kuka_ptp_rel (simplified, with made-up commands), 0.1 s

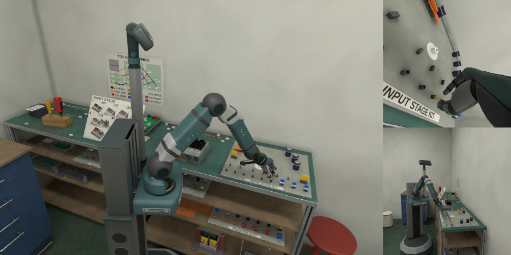R joints -22 36 110 -16 -41, 635 218 51, 44 -25 -86, 59 80 7, 8, tips 15 30 125, 15 64 126, 6 44 74. Torso joints 608. Base. Camera 180 -843 867, 1 89 -45, 100 1 4

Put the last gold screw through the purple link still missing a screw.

PTP_REL {A1 -0.01, A2 0.62, A3 -0.01, A4 -0.63, A5 0.01}
GRIP(7.8)
